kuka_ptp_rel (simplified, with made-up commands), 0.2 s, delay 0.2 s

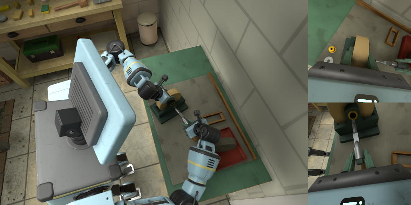R joints 86 16 -58 78 -88 80 -51, 533 28 976, -15 65 -74, 98 22 0, 27. L joints 110 46 -88 128 -130 93 92, 505 199 1025, 62 13 -77, 21 -98 0, 36. Torso joints 450. Base. Camera 289 -301 1922, 11 47 -87, 94 -33 -6

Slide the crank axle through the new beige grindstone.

R: PTP_REL {A1 0.04, A2 -0.08, A3 -0.01, A4 -0.18, A5 0.01, A6 0.02, A7 -0.08}
R: GRIP(0.3)
L: PTP_REL {A1 -0.01, A2 0.02, A3 -0.01, A4 -0.09, A5 0.00, A6 -0.09, A7 -0.08}
L: GRIP(55.0)
